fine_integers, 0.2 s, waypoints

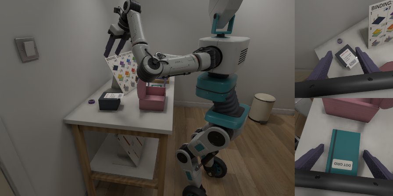R 487 29 821, -28 42 -86, 83 56 0, 118. L 483 451 1140, 59 5 -81, 9 -100 0, 70. Base. Camera -231 1005 1289, 58 -70 -42, -77 -64 1
48736,2939,82125,-12484,-23406,-3389,11816,48252,45133,114044,-29605,-1268,-9645,6992,0,0,0

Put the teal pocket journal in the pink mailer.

48731,2939,81527,-12525,-23423,-3406,11816,48253,45124,114048,-29602,-1265,-9648,6992,-4,0,0
